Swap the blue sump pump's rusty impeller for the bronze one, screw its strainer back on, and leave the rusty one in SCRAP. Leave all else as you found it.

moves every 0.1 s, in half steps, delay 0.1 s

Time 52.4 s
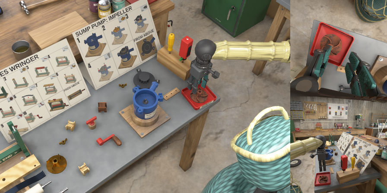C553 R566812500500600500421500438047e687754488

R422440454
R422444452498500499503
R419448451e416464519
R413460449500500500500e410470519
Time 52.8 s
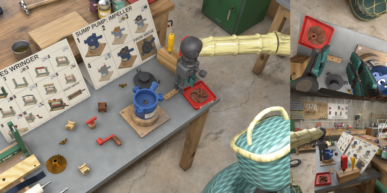C553 R549800490500600500421500438052e671745493

R409474447e409472516
R408486446e401476513
R408496444
R406500444
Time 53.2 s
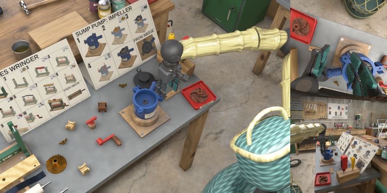C553 R529795478501600500421500438052e650739497

R408500446
R406500444
R406500444e398492494
R406500444e400494491
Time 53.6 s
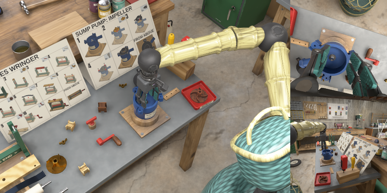C553 R508795466501600500421501438052e627734497

R408502446e398494486
R408504446e396496480
R408508444
R408514444
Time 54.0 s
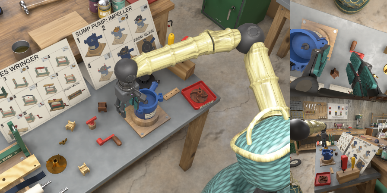C553 R488795455501600500421501438052e604733494

R408520446
R409526447
R411530448
R411530448
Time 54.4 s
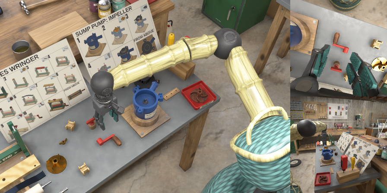C553 R468800443501600500421501438052e581734487

R409530447
R409530447
R410532450
R412532450
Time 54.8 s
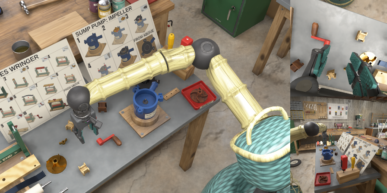C553 R448806431501600500421501438052e561737477

R410532450
R410530450
R416530452
R430524460
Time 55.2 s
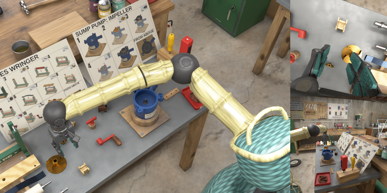C553 R428813420501600500421501438052e542743464

R450516470
R470510483
hold
hold
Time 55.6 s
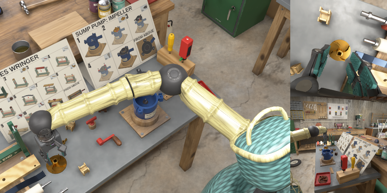C553 R419817414501600500421501438052e531747454

hold
hold
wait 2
R499500502
hold
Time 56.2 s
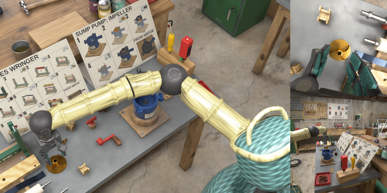C553 R419817415500600500421500438052e531747454

hold
hold
R498522499502500501492
R494544500502500501485
R492554499
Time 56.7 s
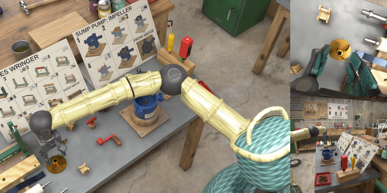C553 R419818415500600500421500438052e531748454

R496550500500500500495
R500542500
R499532502
R500518500
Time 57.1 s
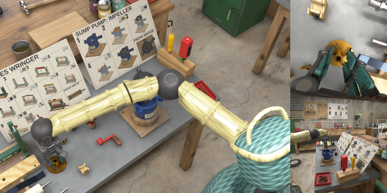C553 R417829415500600500422500438034e529754454

hold
hold
R500500500500500500466
hold
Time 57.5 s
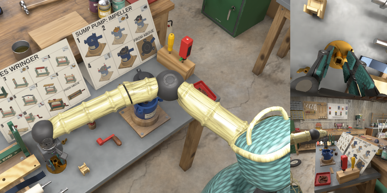C553 R417832415500600501422500438034e529755454

hold
hold
hold
hold
R502468501
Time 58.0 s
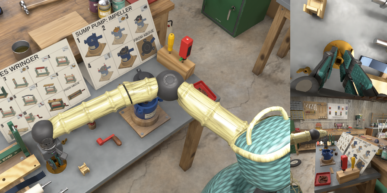C553 R417832415500600500421500438018e529756454

R506438502
R524422516
R544424529
R562432543
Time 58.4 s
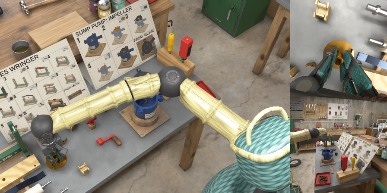C553 R419822416500600501421500438018e532750456

R574442550
R582452554
R584458554
R585460557
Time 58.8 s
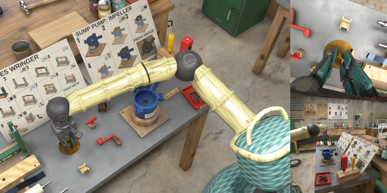C553 R435809426499600501422500438018e547741468

R585460557
R585462557
R585462557
R583462556
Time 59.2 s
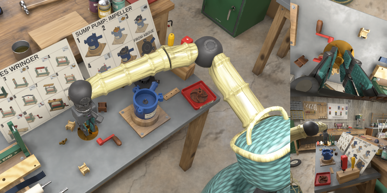C553 R453801438499600501422500438018e566735480

R585462557
R585464557
R586466558
R586474558
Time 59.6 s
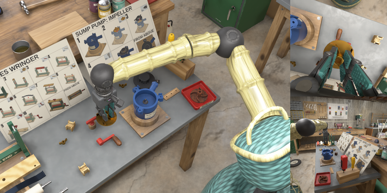C553 R472793451499600501422500438018e586731488

R588482560
R589490561
R589496561
R586500558e594518520
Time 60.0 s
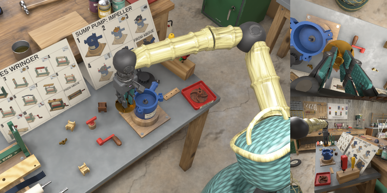C553 R491789464499600501422500438018e607731494

R578504552
R559510540
R538514524
R515510511
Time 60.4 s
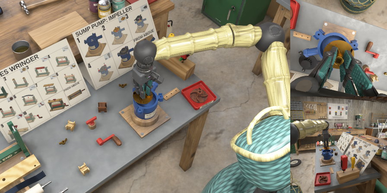C553 R507790474499600500422500438018e625734497

hold
hold
hold
R501516498
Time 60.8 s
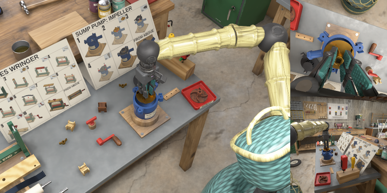C553 R509792476500600500422500438018e627735497

R501532498
R498534499497498501500
R498526499
R501522498500500500500
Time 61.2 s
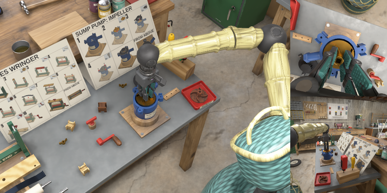C553 R509797476500600500422500438018e627737498

R501520498
R500520500
R500518500
R501510498
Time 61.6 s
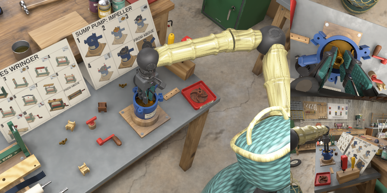C553 R509802476500600500422500438018e627740499

hold
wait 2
R500498500
hold
hold
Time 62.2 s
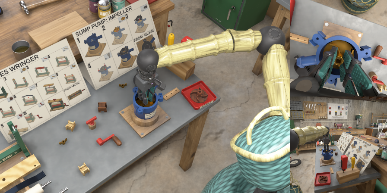C553 R509803476500600500422500438018e627740499

hold
R500500500500500500517
hold
hold
hold
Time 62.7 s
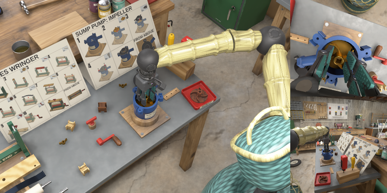C553 R509803476500600500422500438036e627740499

R499492497
R499470497
R500452504500500500503
R500450515500502500500
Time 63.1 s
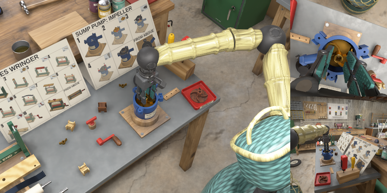C553 R509799476500600500422500438036e627739498

R499462534500504500513
R498482562500508500500
R498500584500510500511
R498508594500510500500
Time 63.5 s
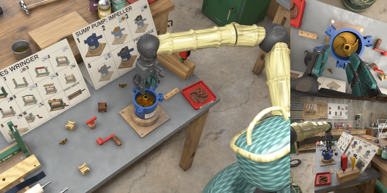C553 R509792486500600499419499441052e629736498

R497508596501510498512
R497508596503512499500e496518505
R496514592502512501503
R498528584502510501500
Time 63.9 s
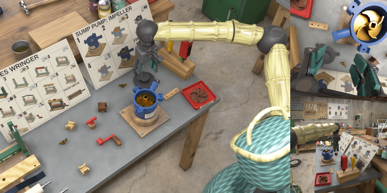C553 R509794507500600499415500448071e628739498

R498544573502508501500
R498566556502510501500
R499582543502512501500
R499586534502510501500
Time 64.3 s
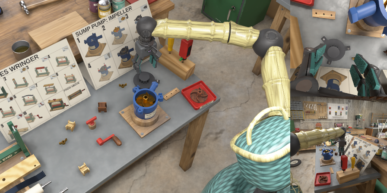C553 R509806522500600499411499455072e627745500

R498576525502508501500
R498556516502506501500
R498534510502504501500
R500514504
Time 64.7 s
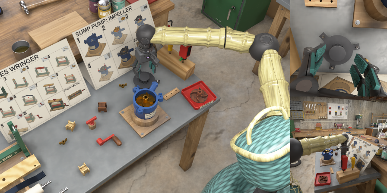C553 R509821527500600499408500460072e625752501

hold
hold
hold
hold
R500518500500502500495
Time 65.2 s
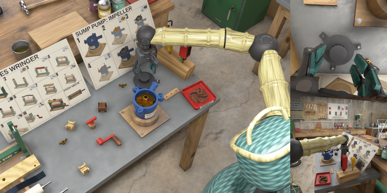C553 R509822528500600500408500460072e625752501

R500536500501502498489
R501546503
R499542502500500500496
R501536498
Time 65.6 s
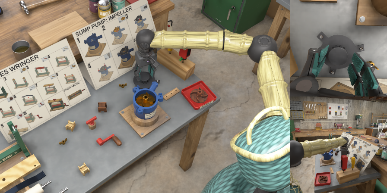C553 R509828528500600500408500461061e625755502

R501526498
R501514498
R500504500
hold
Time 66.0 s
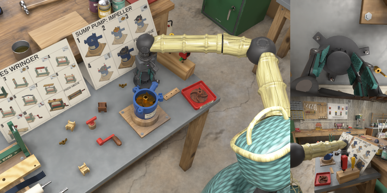C553 R509834528500600500408500461057e625758502

R498500499500500500496
Re502508501
R501498498500500500490
hold
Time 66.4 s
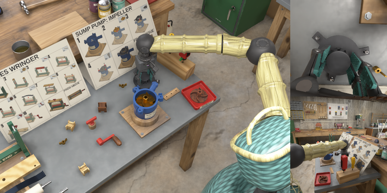C553 R509834528500600500408500461050e624758502

R500498500
hold
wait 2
R498486499500500500490
R498470499
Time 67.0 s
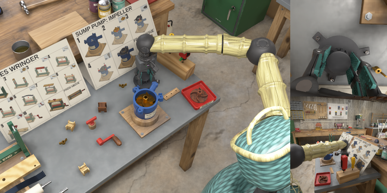C553 R509834528500600500408500461049e625759502

R498446499
R501422498
R500404496500496500500
R499394493500490500500
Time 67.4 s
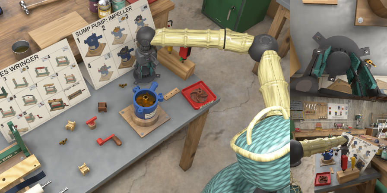C553 R509820528500600500408500461049e625753502

R500392489501488498500
R501394483501488498500
R499412465498490499500e503468493
R499434445498492499500
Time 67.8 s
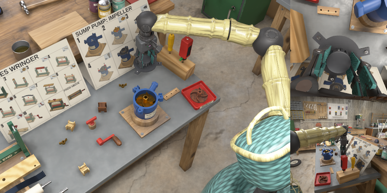C553 R509797525500600500412500453049e626742499

R500462422500490500500
R500480400500488500500
R500494390498490499500
R500500392498490499500
